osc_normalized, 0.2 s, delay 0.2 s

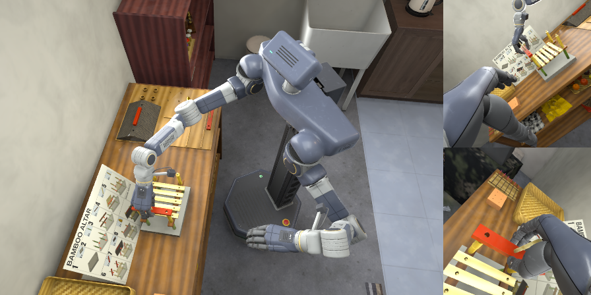R 645 103 248, -1 2 -100, 54 84 1, 18, tips 15 30 124, 24 63 125, 6 64 125, -10 42 56, -22 42 51. L 313 409 395, 19 -15 -97, -77 60 -24, 96, tips 15 12 123, 21 -106 124, 4 -106 125, -13 -107 122, -28 -104 102. Base. Camera 550 594 1374, -20 -49 -85, -92 38 0

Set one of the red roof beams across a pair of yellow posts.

[-0.009, 0.000, -0.030, 0.000, 0.000, 0.000, 0.92, 0.000, 0.000, 0.000, 0.000, 0.000, 0.000, 0.000, 0.000, 0.000, 0.000, 0.000, 0.000, 0.000, 0.000, 0.000, 0.000, 0.000, 0.000, 0.000, 0.000, 0.000, -1.00, 0.000, 0.000, 0.000, 0.000, 0.000, 0.000, 0.000, 0.000, 0.000, 0.000, 0.000, 0.000, 0.000, 0.000, 0.000, 0.000, 0.000, 0.000]
